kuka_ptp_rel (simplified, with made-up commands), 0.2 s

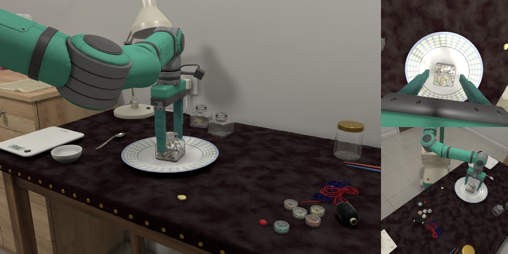R joints 11 65 -81 82 64 -94 103, 634 308 53, 0 0 -100, -56 -83 0, 98. Camera 487 -673 419, 19 93 -31, 98 -21 -1

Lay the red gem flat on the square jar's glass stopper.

PTP_REL {A1 1.12, A2 2.26, A3 1.05, A4 1.87, A5 2.26, A6 -2.10, A7 0.40}
